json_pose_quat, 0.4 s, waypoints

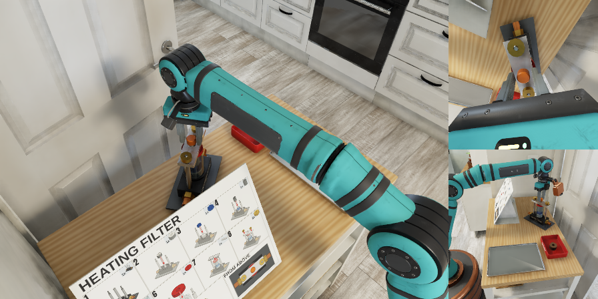R 776 293 196, 0 0 -100, 62 79 0, 35. Camera 154 507 893, 59 -30 -75, -45 -89 0
{"arm": {"position": [0.776, 0.293, 0.196], "rotation": [0.000, 0.328, 0.945, -0.002], "gripper": 0.035}}

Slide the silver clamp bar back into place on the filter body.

{"arm": {"position": [0.776, 0.293, 0.191], "rotation": [0.000, 0.328, 0.945, -0.003], "gripper": 0.058}}
